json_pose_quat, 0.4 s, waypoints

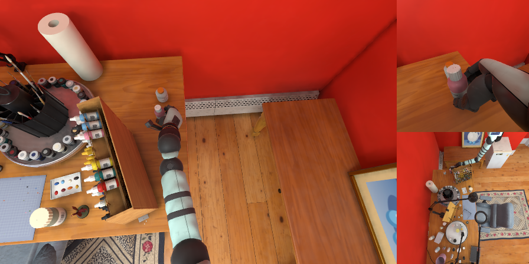R 634 122 66, 42 53 -74, 78 -62 0, 36, tips 15 20 125, 23 71 125, 5 71 126, -12 43 56, -28 40 51. Base. Camera 256 -4 813, 36 -3 -93, -8 -100 0
{"arm": {"position": [0.634, 0.122, 0.066], "rotation": [0.157, -0.840, -0.406, -0.323], "gripper": 0.036, "thumb": [0.015, 0.020, 0.125], "index": [0.023, 0.071, 0.125], "middle": [0.005, 0.071, 0.126], "ring": [-0.012, 0.043, 0.056], "little": [-0.028, 0.040, 0.051]}, "base": [0.000, 0.000, 0.000]}

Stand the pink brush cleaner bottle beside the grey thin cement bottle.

{"arm": {"position": [0.638, 0.126, 0.056], "rotation": [0.157, -0.840, -0.407, -0.323], "gripper": 0.021, "thumb": [0.017, 0.034, 0.122], "index": [0.023, 0.064, 0.124], "middle": [0.005, 0.065, 0.124], "little": [-0.027, 0.040, 0.051]}}
